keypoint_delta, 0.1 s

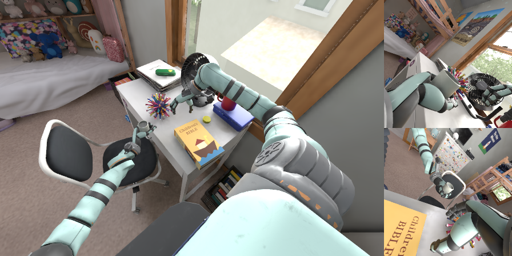R 1 453 443, 2 100 -1, -99 2 -14, 60, tips 13 3 105, 18 76 105, 3 75 105. L -127 504 386, 82 -6 56, 56 -5 -83, 0, tips 14 -30 105, 19 -40 95, 5 -30 86. Camera 1335, 8 79 61, 99 -10 0

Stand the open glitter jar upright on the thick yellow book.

R451489477499500512496499486t500499500i500500500m500500500 L500500500502499496497500503t502478493i498507496m501507494
